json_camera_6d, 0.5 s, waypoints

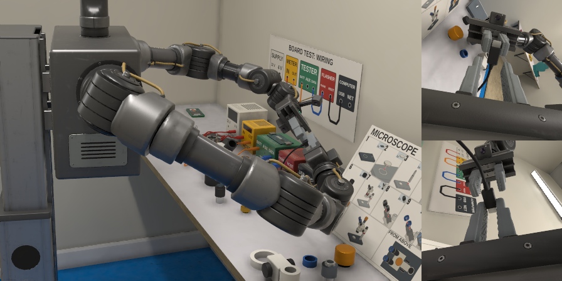R 266 2 1553, -10 -61 79, -55 -63 -55, 15. L 243 -6 1587, 15 57 -81, -56 -63 -55, 29. Base. Camera 716, 3 -95 -31
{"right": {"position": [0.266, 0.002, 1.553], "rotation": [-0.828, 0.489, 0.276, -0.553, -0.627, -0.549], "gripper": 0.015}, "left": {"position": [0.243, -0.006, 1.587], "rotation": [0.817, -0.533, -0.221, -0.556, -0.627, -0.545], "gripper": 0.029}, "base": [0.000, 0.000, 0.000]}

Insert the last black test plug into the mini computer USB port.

{"right": {"position": [0.266, 0.002, 1.552], "rotation": [-0.827, 0.489, 0.276, -0.553, -0.626, -0.549], "gripper": 0.000}, "left": {"position": [0.246, 0.004, 1.572], "rotation": [0.817, -0.534, -0.220, -0.556, -0.626, -0.546], "gripper": 0.000}, "base": [0.000, 0.000, 0.000]}
